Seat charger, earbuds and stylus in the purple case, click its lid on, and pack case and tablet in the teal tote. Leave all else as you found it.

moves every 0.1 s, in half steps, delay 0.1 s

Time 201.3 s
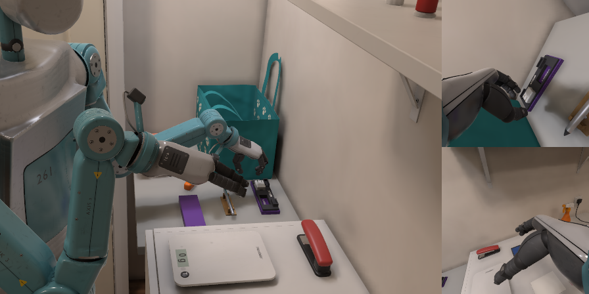C527 R502608437539565565587496452096t515488623i521606624m504606625e445646400 L528686589515593532401514505038t515480624i524426626m507427625e432661554

L388492514487536491500e377486547
L388496514489534499500t500499500i500501500e391476539
L392498515493530505500e404470535
L397502515497528510500e418466531
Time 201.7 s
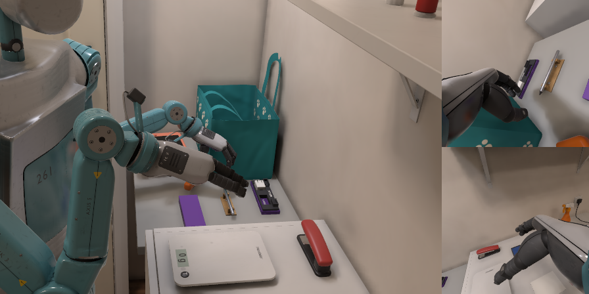C527 R502608437539565565587496452096t515488623i521606624m504606625e445646400 L504684591524595520406517528038t515480624i524427626m506427625e408657562

L408510514498524512500e433468523
L430516512499520511500e453476516
L454518509500514509500
L478510504
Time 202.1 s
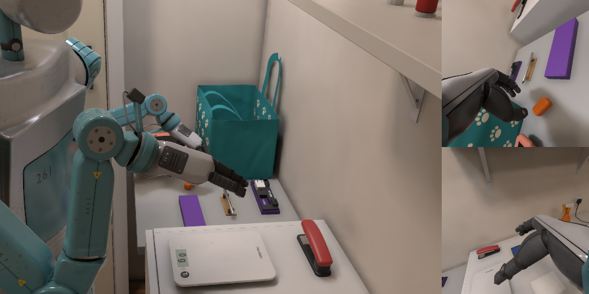C527 R502608437539565565587496451096t515488623i521606624m504606625e445646400 L489687593519597516410511542038t515480624i524427626m506427625e397652566

hold
hold
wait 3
L502500501
hold
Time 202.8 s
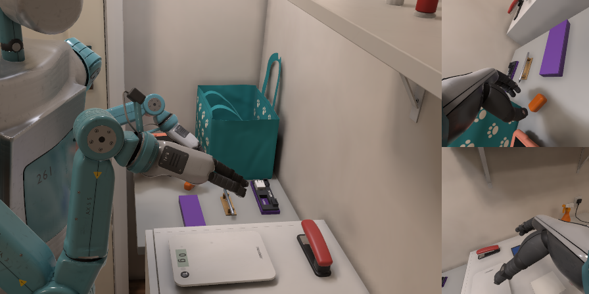C527 R502608437539565565587496451096t515488623i521606624m504606625e445646400 L488687593519597516410510543038t515480624i524427626m506427625e396651566

hold
L503514499494500503500
L504530500488500509500
L505546503484500512500
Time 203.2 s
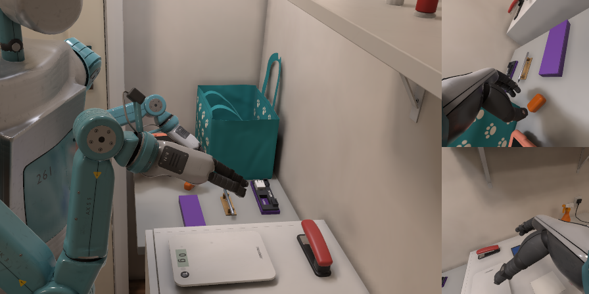C527 R502608437539565565587496451096t515488623i521606624m504606625e445646400 L488691593515598512410509542038t515480624i524427626m506427625e398651567

L504552505485500510500
L504546502492500507500
L504534502
L502518501
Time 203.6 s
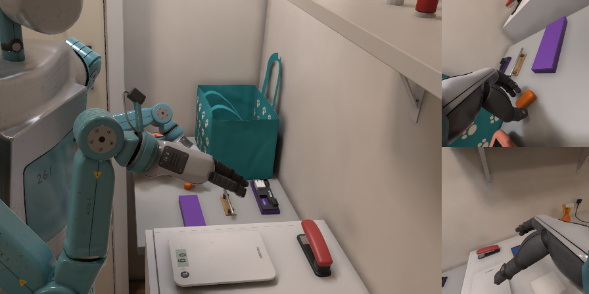C527 R502608437539565565587496451096t515488623i521606624m504606625e445646400 L489700594510599505409507542038t515480624i524427626m506427625e403652568

L500506500500500500500
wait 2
Lt500498500i500504500m500503500
Lt500495500i500506500m500505500
Li500506500
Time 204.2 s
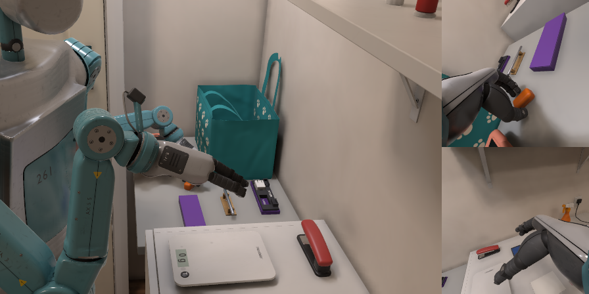C527 R502608437539565565587496451096t515488623i521606624m504606625e445646400 L489701593510599505409507542035t515479624i524429626m506428625e403652568

Lt500496500i500506500m500505500
Lt500496500i500506500m500505500
Lt500496500i500506500m500505500
Lt500496500i500506500m500505500
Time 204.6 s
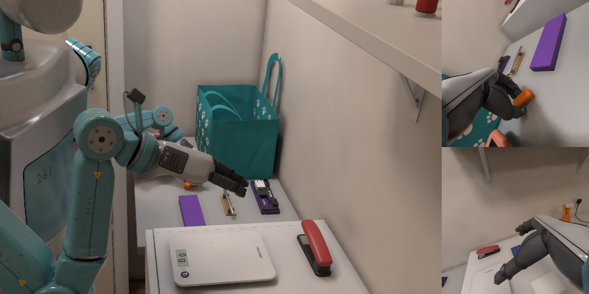C527 R502608437539565565587496451096t515488623i521606624m504606625e445646400 L489701594510599505409507542023t515474624i524436626m506435625e403652568

Lt500501500i499501499m500505500
Lt500498500i499503499m500501500
Lt501490497i499506498m500502498
Lt502482495i499509497m500505497
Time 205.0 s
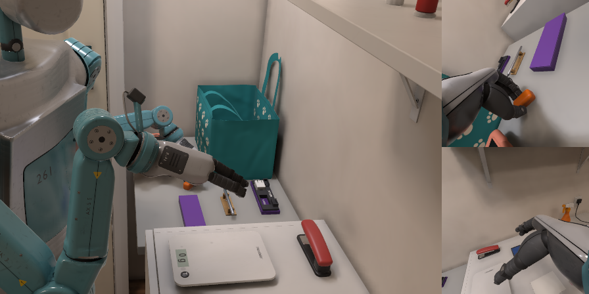C527 R502608437539565565587496451096t515488623i521606624m504606625e445646400 L489701593510599505409507542022t515474625i524438626m507438626e403652568

Lt502478493i498511496m499508496
L500498500t502480494
L500490500
L503478499500498500500
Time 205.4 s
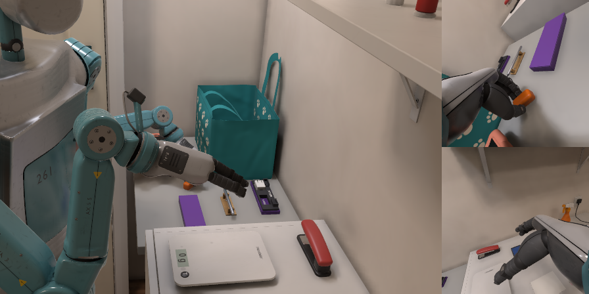C527 R502608437539565565587496451096t515488623i521606624m504606625e445646400 L489701593510599505409507542019t514472624i524439625m506438624e403652568

L511462497500494496500m500508497
L523450492500488491500
L543444483500480487500
L565446476502474480500e527524471
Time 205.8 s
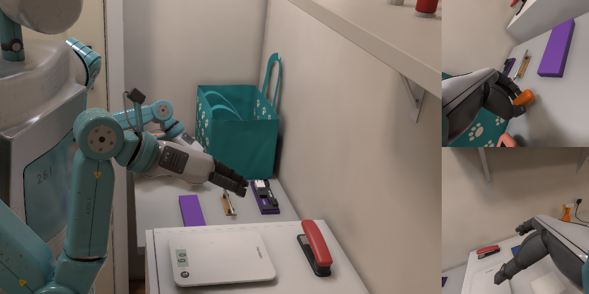C527 R502608437539565565587496451096t515488623i521606624m504606625e445646400 L493692592514599506407511536019t514472624i524439625m506438624e403653567

L583464472502472480500e544534460
L592484468502472480500e559536454
L598494466496474482500e570532451
L598498466490476485500e578526451
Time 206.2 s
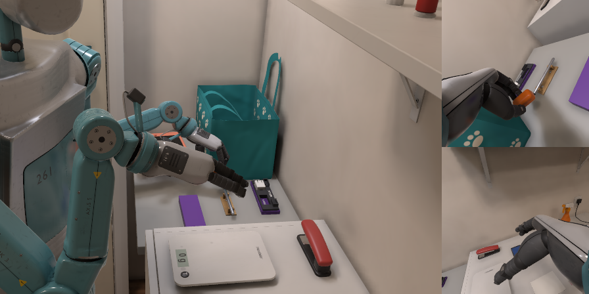C527 R502608437539565565587496451096t515488623i521606624m504606625e445646400 L511685586526596511404524516019t514472624i524439625m506438624e415660558

L599502469481476490500
L599506469475476491500
L592512472475478491500
L582520474476480494500
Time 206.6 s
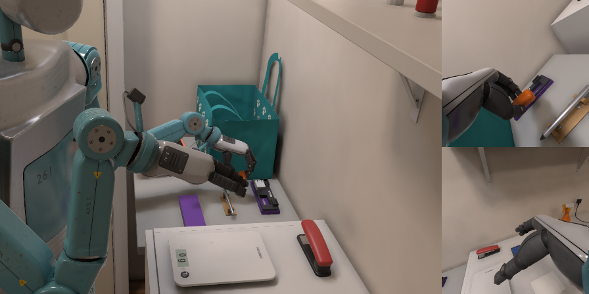C527 R502608437539565565587496451096t515488623i521606624m504606625e445646400 L533686579532595501405532495019t514472624i524439625m506438624e433662549

L563524480480484496500
L543524487486488497500
L522516494492494498500
hold
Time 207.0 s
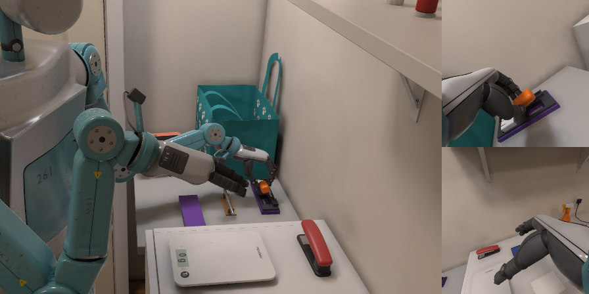C527 R502608437539565565587496451096t515488623i521606624m504606625e445646400 L545691575535593492408533480019t514472624i524439625m506438624e442661545

hold
hold
hold
L497516501
L496530503498498499500
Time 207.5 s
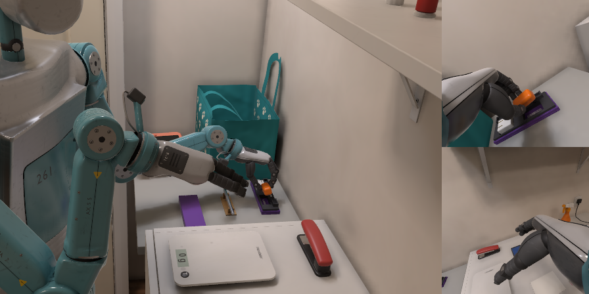C527 R502608437539565565587496451096t515488623i521606624m504606625e445646400 L545691575535593492408533480019t514472624i524439625m506438624e442661545

L497528501
L498518499498500499500
L496508500499502502500
L495502502499502506500
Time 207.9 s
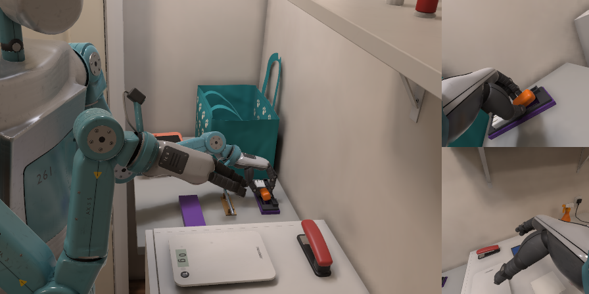C527 R502608437539565565587496451096t515488623i521606624m504606625e445646400 L545696575536593491408533479019t514472624i524439625m506438624e441662545

L500502500498504517500e524490506
L507502499496506528500
L510502503495508534500
L509502505496508532500
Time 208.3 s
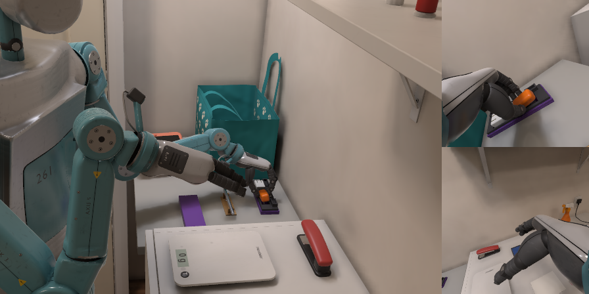C527 R502608437539565565587496451096t515488623i521606624m504606625e445646400 L545697575521597488403519482019t514472624i524439625m506438624e448658548

L506500506498504520500
L502500508503500506500
L501500503511500501500
L501502498517500502500
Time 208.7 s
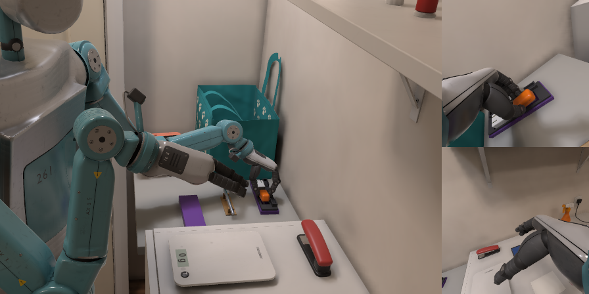C527 R502608437539565565587496451096t515488623i521606624m504606625e445646400 L545697576509599488401507484019t514472624i524439625m506438624e452656550

L501502494521500502500
L501502494521500502500
L501504494519500503500
L500504496514500503500
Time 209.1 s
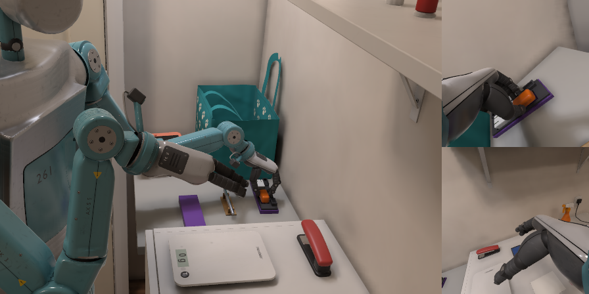C527 R502608437539565565587496451096t515488623i521606624m504606625e445646400 L545698576507600503401507486019t514472624i524439625m506438624e451657548

L491502495509500500500
L482500495t504480494i499510497
L486500497
hold
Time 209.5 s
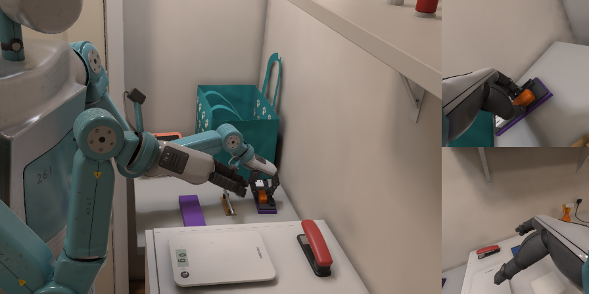C527 R502608437539565565587496451096t515488623i521606624m504606625e445646400 L543698575506599509401508486019t515472624i524439625m506438624e448658547

hold
Lt502485496i498508498m499506498
L501500503t501495499i499503499m500502499
Lt500501500i500499500m500499500
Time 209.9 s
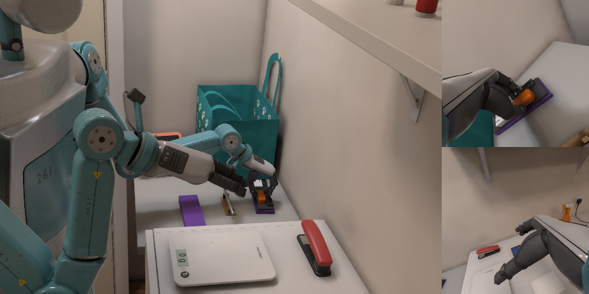C527 R502608437539565565587496451096t515488623i521606624m504606625e445646400 L543698575506599509401508486020t515472624i524438626m506437625e448658547

L499498502t500501500i500499500m500499500
L499490502t500501500i500498500m500498500
L497480501t500502500i500498500m500498500
L495466497499500497500t500504500i500496500m500496500
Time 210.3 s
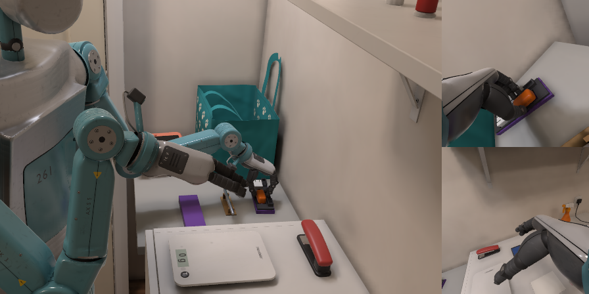C527 R502608437539565565587496451096t515488623i521606624m504606625e445646400 L543696575506599509401508486024t515475624i524436626m506435625e448658547

L487454495501500494500t500503500i500496500
L465450490502500483500t501500500i500495500
L439454487504498475500t500499500i500497500m500498500e414528490
L418470483503498474500e380524508
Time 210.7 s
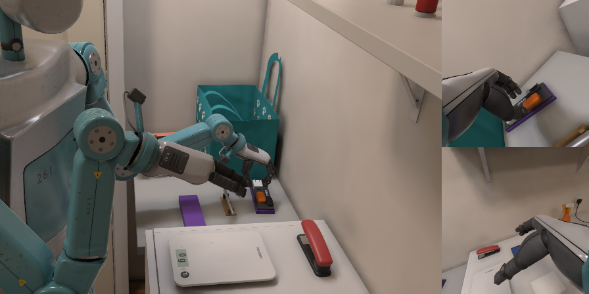C527 R502608437539565565587496451096t515488623i521606624m504606625e445646400 L536686574518598511403519486030t515476624i524431626m506432625e438662546

L409488478502498476500e363508526
L413500480501498482500e368494529
L422506481498498487500e390484523
L441514487e422486510
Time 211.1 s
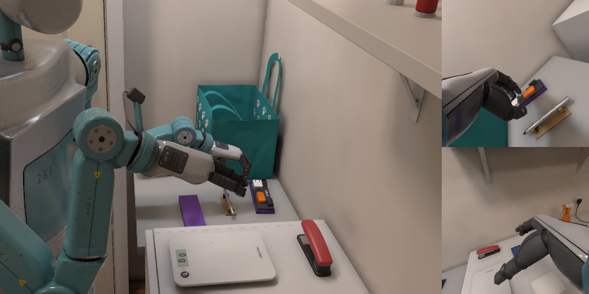C527 R502608437539565565587496452096t515488623i521606624m504606625e445646400 L518685570531594512407533484031t515476624i524430626m506431625e411662551

L462520491497500496500e449488506
L482516495e472492505
hold
hold
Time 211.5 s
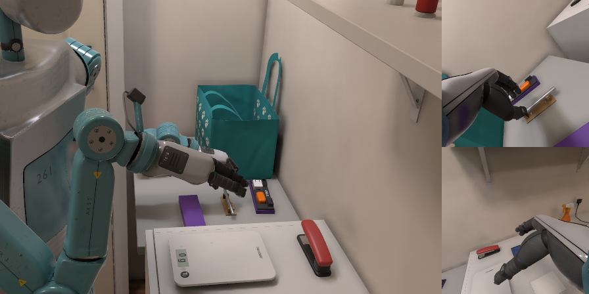C527 R502608437539565565587496451096t515488623i521606624m504606625e445646400 L513687568533594511407534484031t515476624i524430626m506431625e404660552

hold
L508518502496500498500t500499500i499502499
L513536505494502499500t501494499i499505499m500502500
L516548504494504499500t500497500i500503500
L514550503t500496500i500501500
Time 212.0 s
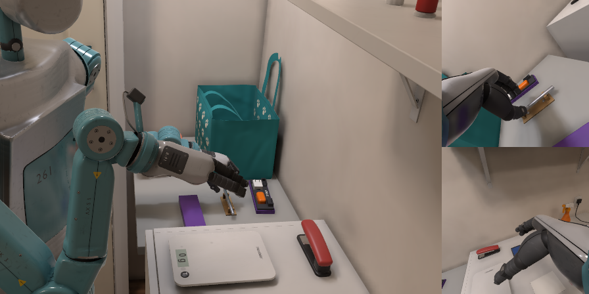C527 R502608437539565565587496451096t515488623i521606624m504606625e445646400 L515692569533594508407534484026t515473624i524434625m506432625e405660553

L511542501498500499500t501490498i500504499m500505499
L506528501t500499500i500501500m500501500
L503514499t500503500i500499500
Lt499506501
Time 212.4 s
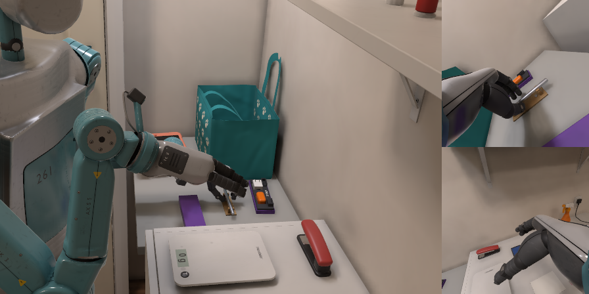C527 R502608437539565565587496451096t515488623i521606624m504606625e445646400 L517700569534594506408534484018t516468623i524436625m506435625e407661553

hold
hold
Lt500498500i500501500m500502500
Lt500495500i500504500m500504500
Lm500504500
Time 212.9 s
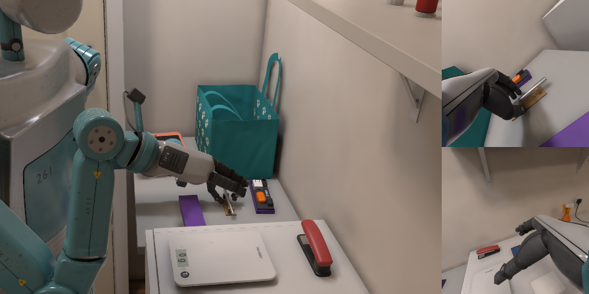C527 R502608437539565565587496451096t515488623i521606624m504606625e445646400 L517700569534594506408535484022t515472624i524435625m506435625e407661552

Lt500496500i500504500m500504500
Lt500496500i500504500m500504500
Li500504500m500504500
Lt500496500i500504500m500504500
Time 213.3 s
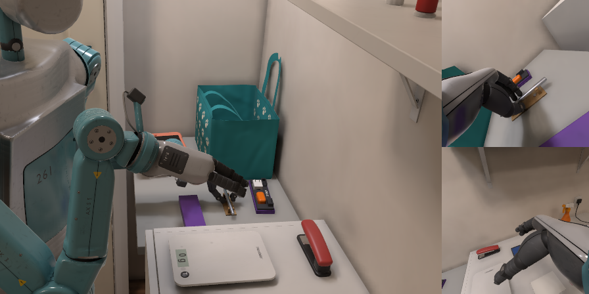C527 R502608437539565565587496451096t515488623i521606624m504606625e445646400 L517700569534594506408535484011t515466624i524440625m506440625e407661552

Lt500496500i500504500m500504500
Lt500496500i500504500m500505500
Lt500499500i500501500m500501500
Lt500495498i499502499m500502498
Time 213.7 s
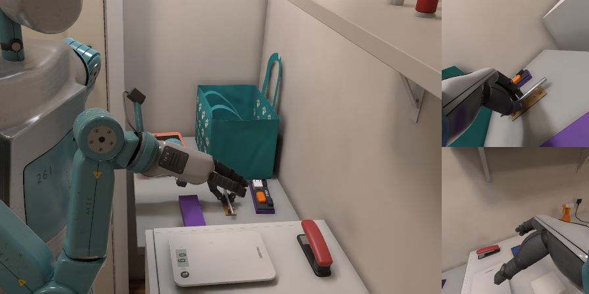C527 R502608437539565565587496451096t515488623i521606624m504606625e445646400 L517700569534594506408535484006t515464625i524443626m507443626e407661552

Lt500494498
Lt501492498i499504499m500504499
L500490500t501493498
L502478501
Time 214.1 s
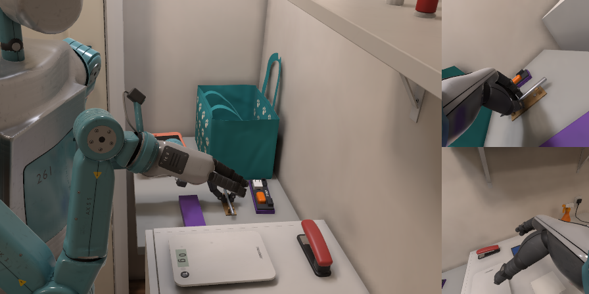C527 R502608437539565565587496451096t515488623i521606624m504606625e445646400 L517700569534594506408534484005t515463624i524443626m507443626e407661553

L507460504501500503500m499504498
L516448509503502504500
L538440518506502506500
L560444528507500508500
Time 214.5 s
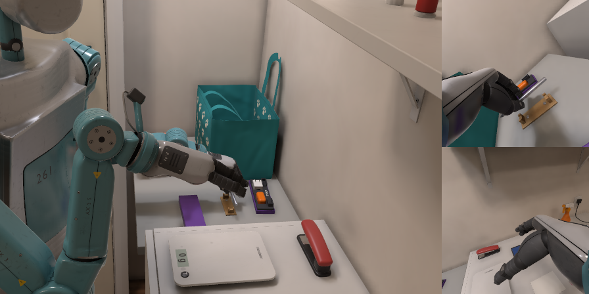C527 R502608437539565565587496451096t515488623i521606624m504606625e445646400 L521690571532595508407532485005t515463624i524443626m506444625e412660557

L579466538506500514500
L593490543505502521500
L593506543500502530500
L585512541497500535500
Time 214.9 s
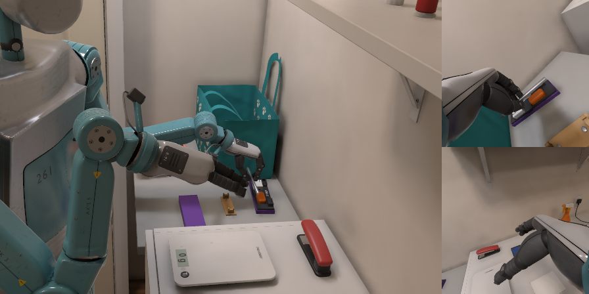C527 R502608437539565565587496451096t515488623i521606624m504606625e445646400 L539686580516598510402518487005t515463624i524443626m506444625e437654565

L562520533497500530500
L538524523498500521500
L518518509498500512500
hold
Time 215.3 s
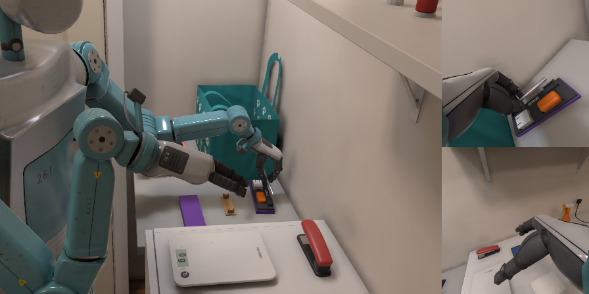C527 R502608437539565565587496451096t515488623i521606624m504606625e445646400 L548690585499600508401500487005t515463624i524443626m506444625e454647567

hold
hold
L500518500501506498500
L501534498501512498500
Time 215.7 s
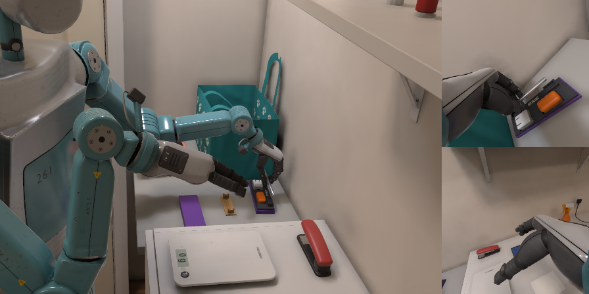C527 R502608437539565565587496451096t515488623i521606624m504606625e445646400 L548692585499600509401500488005t515463624i524443626m506444625e454647567

L501534498
L499522497500504500500
L500512491
L502506488498500499500
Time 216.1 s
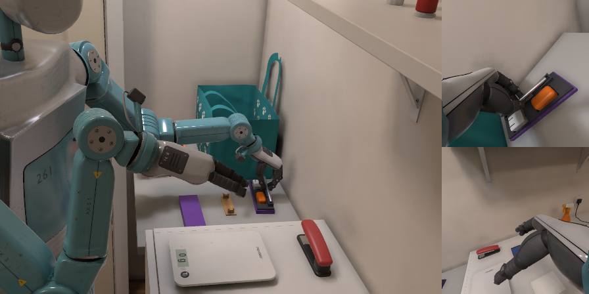C527 R502608437539565565587496451096t515488623i521606624m504606625e445646400 L548697584500600509400500493005t515463624i524443626m506443625e454647566

L502504492494500499500
L501506498491500500500t500494498
hold
hold
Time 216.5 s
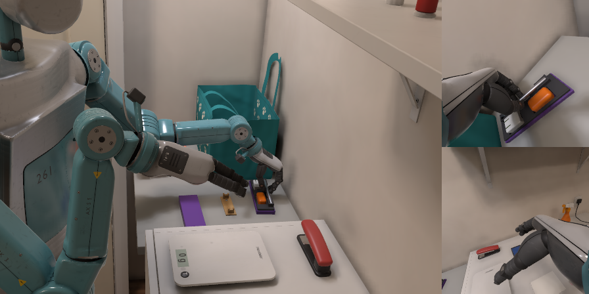C527 R502608437539565565587496451096t515488623i521606624m504606625e445646400 L548698583500600504400500493005t515463624i524443626m506443625e454647566

L500500500498500499500
hold
hold
Lt500495499i500503499m500503499
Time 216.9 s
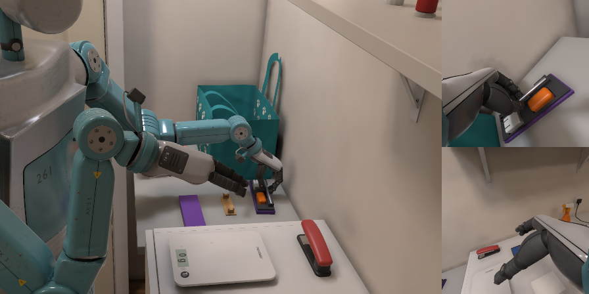C527 R502608437539565565587496451096t515488623i521606624m504606625e445646400 L548698583500600503400501493005t515463624i524443626m506443625e454647566

L499500497t500498500i500501500m500501500
Lt500501500i500499500m500499500
L499498497t500501500i500498500m500498500
L499488497t500502500i500498500m500498500
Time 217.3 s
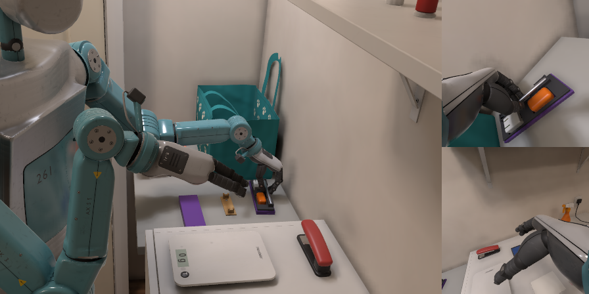C527 R502608437539565565587496451096t515488623i521606624m504606625e445646400 L548698582500600504400501493008t515465625i524442626m506442626e454648566

L497474496t500502500i500497500m500497500
L486458492502498496500t500505500i500494500m500494500
L470448484503498490500t500510500i500489500m500490500
L441454466503498481500t500515500i500486500m500486500
